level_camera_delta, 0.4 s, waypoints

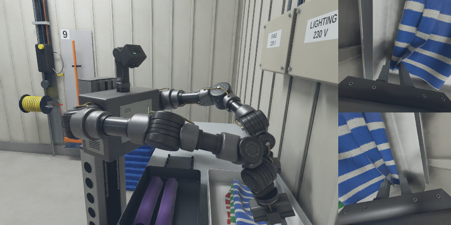R 344 514 539, 41 91 -6, 89 -41 -22, 24. L 403 511 777, 18 98 -3, -96 18 23, 24. Base. Camera 558, 0 25 97, 100 -1 0

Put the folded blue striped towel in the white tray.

R514499496499500493500 L510499497499500493500 B500500500
